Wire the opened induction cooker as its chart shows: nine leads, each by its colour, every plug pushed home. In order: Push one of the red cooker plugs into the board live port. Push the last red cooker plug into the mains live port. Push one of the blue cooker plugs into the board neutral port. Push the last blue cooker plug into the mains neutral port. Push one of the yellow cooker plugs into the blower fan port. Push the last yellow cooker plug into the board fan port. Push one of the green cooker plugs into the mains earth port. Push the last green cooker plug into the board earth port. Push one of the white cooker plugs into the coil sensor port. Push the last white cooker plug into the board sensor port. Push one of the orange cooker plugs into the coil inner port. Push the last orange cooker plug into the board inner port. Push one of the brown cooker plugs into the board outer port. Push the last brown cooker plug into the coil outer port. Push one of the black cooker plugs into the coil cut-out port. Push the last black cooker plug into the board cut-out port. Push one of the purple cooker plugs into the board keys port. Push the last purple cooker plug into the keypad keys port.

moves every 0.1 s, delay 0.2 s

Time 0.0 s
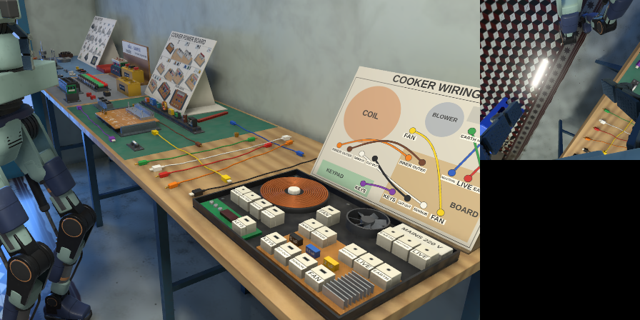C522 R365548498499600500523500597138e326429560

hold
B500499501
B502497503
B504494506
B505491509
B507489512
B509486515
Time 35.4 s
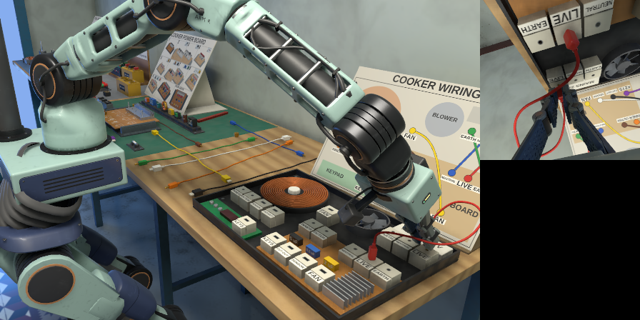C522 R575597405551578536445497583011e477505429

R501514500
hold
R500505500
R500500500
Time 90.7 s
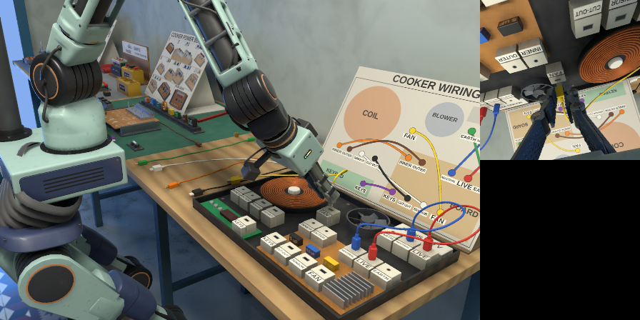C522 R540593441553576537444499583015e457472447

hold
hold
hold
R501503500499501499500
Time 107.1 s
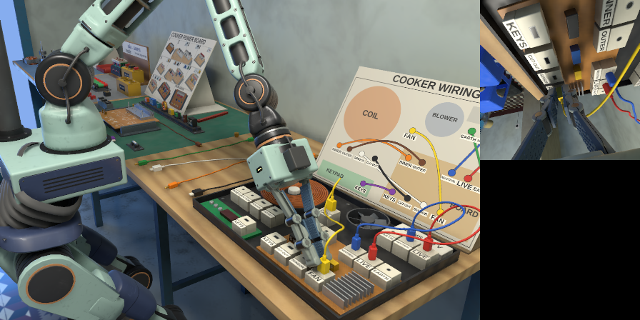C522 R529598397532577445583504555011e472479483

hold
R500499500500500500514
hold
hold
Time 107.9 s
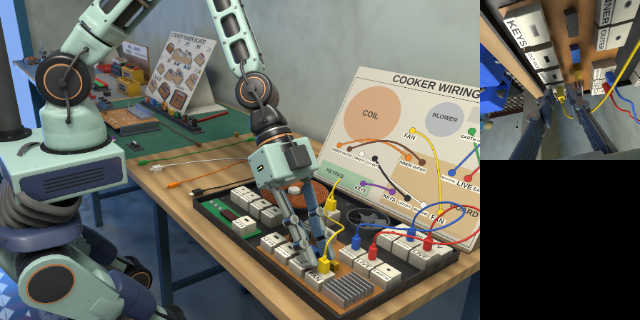C522 R529598397532578446583504555025e471478483

R489471518505498504500
R483465518506497507500
R475461516507495511500
R468461512507494515500
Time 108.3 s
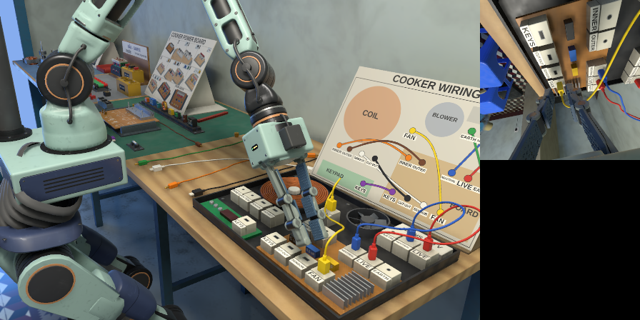C522 R525588403530582451582505558025e457467482

R464465506505494517500
R463471508504493518500
R464479516505492518500
R467486526506491517500
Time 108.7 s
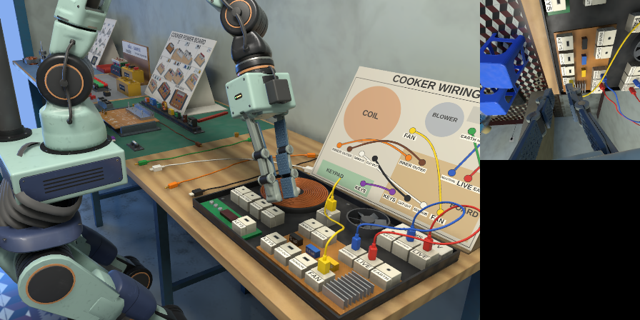C522 R511572408516590460574516565025e439458477

R470494535508490515500
R474500542509490514500
R477504548510490514500
R479507551510489514500
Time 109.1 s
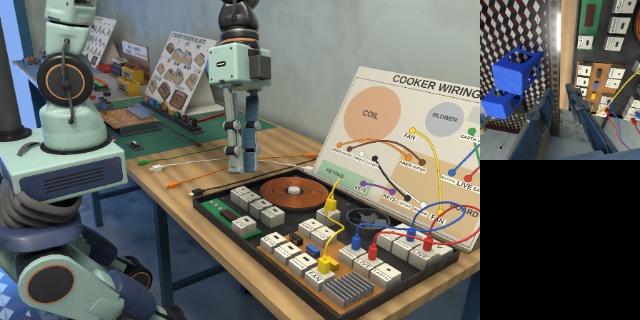C522 R497566420500595470559525577025e429455475

R480509553510489514500
R481511553509489514500
R483512553509489514500
R483511553509489514500
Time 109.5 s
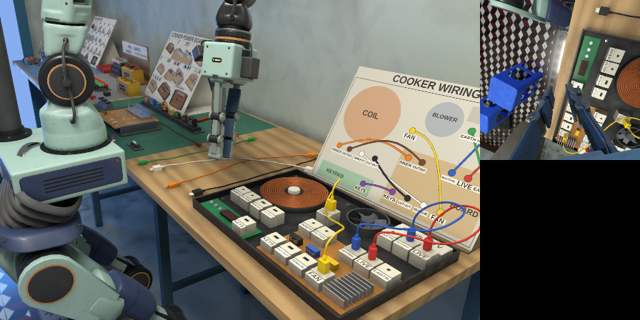C522 R488569441484597481541524588025e428455477

R481511552509489514500
R480511552508489513500
R479511552507488513500
R478510551506487514500
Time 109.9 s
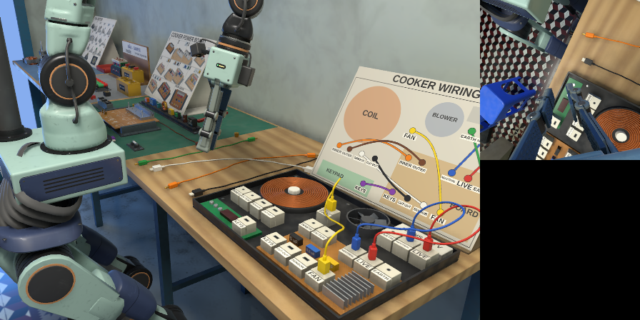C522 R480574464467594488521519596025e433456482

R476509550505487514500
R474508549504487514500e513508524
R473508547504486513500
R472507546504486512500
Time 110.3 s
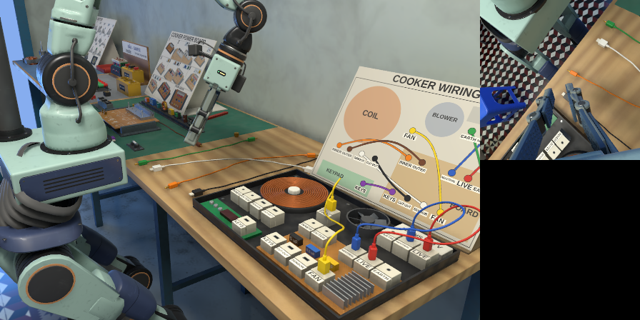C522 R470578485452587487498514599025e438459490

R470506544503486512500
R468506543502485512500
R466508543501485512500
R467511540500485511500
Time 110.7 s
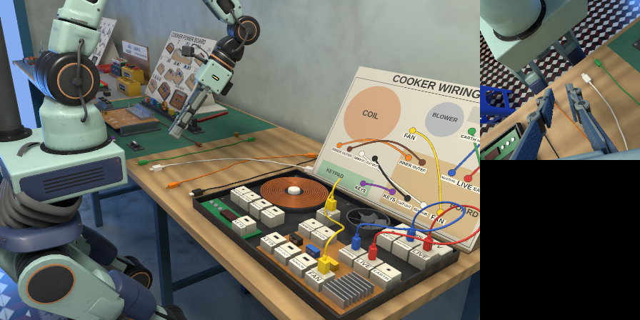C522 R457580504441577477474509596025e442463501

R468515537500486510500
R472519530500489509500
R478522521500492507500
R487521512501495504500
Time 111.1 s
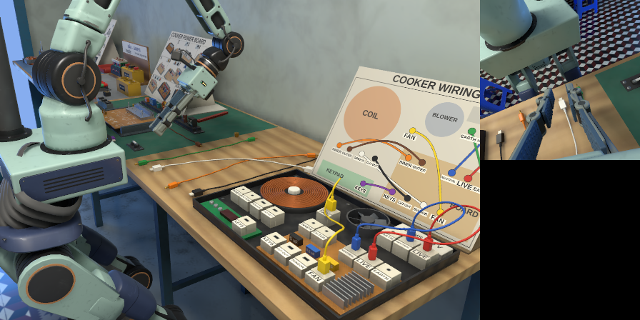C522 R443586521436567463452503588025e445471515

R493517505
R497511502501500500500
R499505500
hold
